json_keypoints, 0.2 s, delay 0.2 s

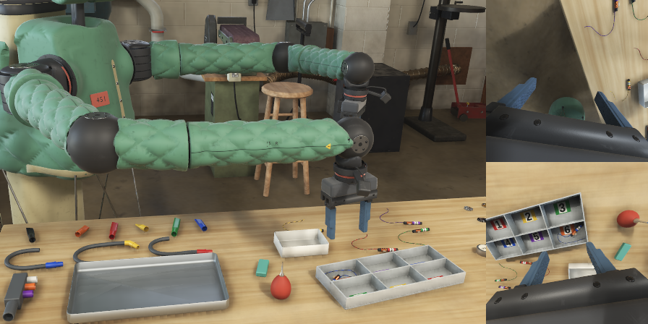R 973 -252 130, 6 1 -100, -71 -71 -5, 70. L 865 196 186, 0 0 -100, 0 -100 0, 110. Camera 1174 -1304 685, -37 86 -36, 91 41 3
{"right": {"points": [965.8, -254.0, 249.8, 1004.5, -220.6, 132.3, 940.9, -284.3, 127.8]}, "left": {"points": [865.5, 195.6, 306.3, 865.3, 130.8, 186.2, 865.2, 260.8, 186.5]}}

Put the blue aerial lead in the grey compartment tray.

{"done": true}
